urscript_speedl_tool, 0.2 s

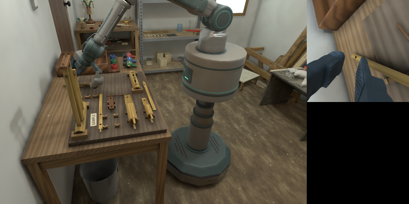R -419 500 1006, -60 71 36, 58 70 -41, 23. Base. Camera 1356, 1 56 83, 100 -2 0

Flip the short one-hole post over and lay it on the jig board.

speedl(in_tool([-0.020, -0.025, 0.054, -0.19, 0.08, 1.16]), a=5)
rq_move(190)
set_base([0.000, 0.000, 0.00])
